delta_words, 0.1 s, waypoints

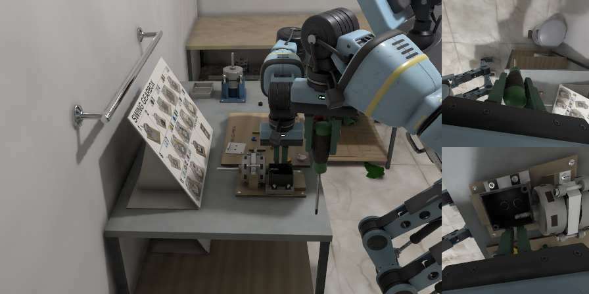R 140 674 1033, 0 100 0, -100 0 7, 8. L 169 420 704, 1 100 -1, -96 1 28, 33. Base. Camera 721, -2 51 86, 100 3 0

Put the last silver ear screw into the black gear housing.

R right 1 down 3 close 8 L right 0 close 33 B500500500
